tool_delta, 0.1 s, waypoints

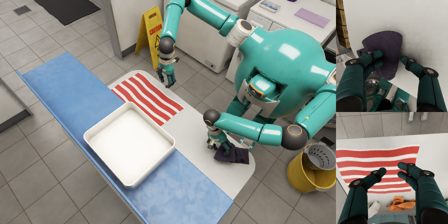R 7 836 737, 0 100 0, 71 0 -70, 24, tips 0 -21 145, 12 20 147, -12 20 147. L 282 961 417, 34 91 -22, -77 41 49, 38, tips 0 28 145, 12 -27 147, -12 -27 146. Base. Camera 1809, 2 83 55, 100 -2 0

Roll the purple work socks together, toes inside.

R500500500500500501501t500500500i500501500m500500500 L500499501498500500491t500495500i500505500m500504501 B500500500
